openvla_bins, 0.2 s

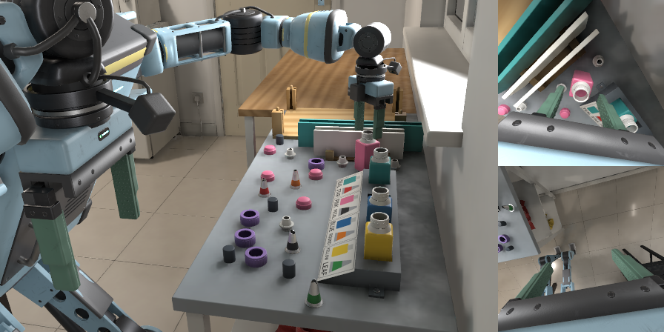R -142 69 466, 5 91 41, -23 41 -88, 110. L 283 -87 1160, 5 92 40, 39 35 -85, 62. Base. Camera 515, -5 -91 -41

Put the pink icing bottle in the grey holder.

128 128 128 128 128 128 255 129 145 136 128 128 128 144 128 128 128
